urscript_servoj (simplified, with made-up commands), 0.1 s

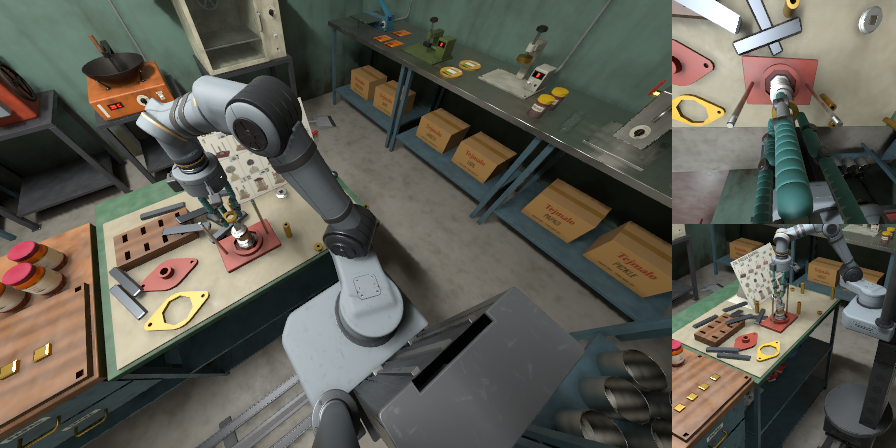R joints 19 -56 24 89 -22 79 -31, 507 177 197, 0 0 -100, 71 -71 0, 41. Torso joints 725. Base. Camera -1 129 746, 46 -31 -83, -56 -83 0
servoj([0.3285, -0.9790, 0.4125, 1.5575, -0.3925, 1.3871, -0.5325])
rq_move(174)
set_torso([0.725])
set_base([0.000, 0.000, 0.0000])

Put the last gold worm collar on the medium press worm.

servoj([0.3337, -0.9871, 0.4132, 1.5696, -0.3868, 1.3711, -0.5325])
rq_move(186)
